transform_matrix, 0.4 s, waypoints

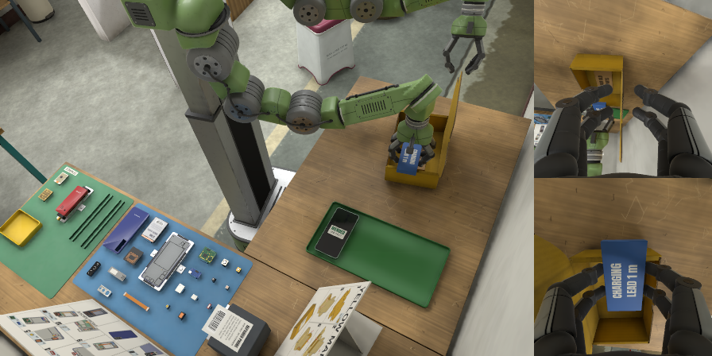R 581 -97 109, 0 -1 -100, -100 -4 0, 50, tips 18 -31 146, 18 35 146, -18 34 146, -18 -32 146. L 659 183 217, 3 -50 -87, 100 6 0, 29, tips 19 23 147, 18 -23 147, -18 -22 147, -18 23 147. Base. Camera 636 -896 1128, -35 48 -80, 91 37 -17
right matrix: 0.038 -0.999 -0.003 0.581 -0.999 -0.038 -0.007 -0.097 0.007 0.003 -1.000 0.109; gripper: 0.050; thumb: 0.018 -0.031 0.146; index: 0.018 0.035 0.146; middle: -0.018 0.034 0.146; ring: -0.018 -0.032 0.146
left matrix: -0.052 0.998 0.029 0.659 0.864 0.060 -0.501 0.183 -0.502 -0.001 -0.865 0.217; gripper: 0.029; thumb: 0.019 0.023 0.147; index: 0.018 -0.023 0.147; middle: -0.018 -0.022 0.147; ring: -0.018 0.023 0.147
base: 0.000 0.000 0.000

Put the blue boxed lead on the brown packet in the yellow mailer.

right matrix: 0.039 -0.999 -0.007 0.581 -0.999 -0.039 0.000 -0.002 0.000 0.007 -1.000 0.103; gripper: 0.035; thumb: 0.018 -0.019 0.144; index: 0.018 0.018 0.143; middle: -0.018 0.019 0.143; ring: -0.018 -0.019 0.143
left matrix: -0.055 0.998 0.028 0.659 0.863 0.062 -0.501 0.184 -0.502 -0.003 -0.865 0.217; middle: -0.018 -0.023 0.147
